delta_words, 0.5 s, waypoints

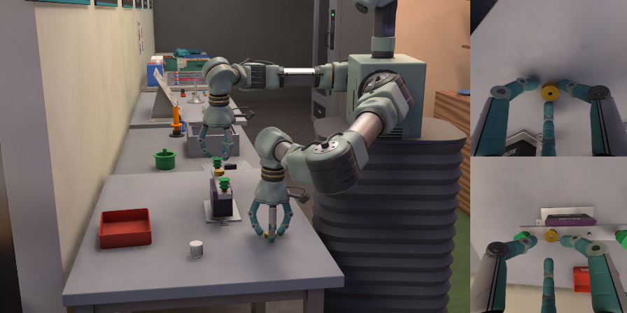R -51 408 1525, -1 99 11, -44 9 -89, 43, tips 0 -30 147, 26 15 147, -26 15 147. L 86 563 1291, -3 100 2, 0 2 -100, 42, tips 0 29 147, 25 -14 146, -25 -15 146. Base. Camera 579, 0 27 96, 100 1 0

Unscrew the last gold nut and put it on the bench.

R down 12 cw 11 tipleft 1t500499499i500500500m500500500 L up 45 open 12t500506500i505497500m495497500 B500500500
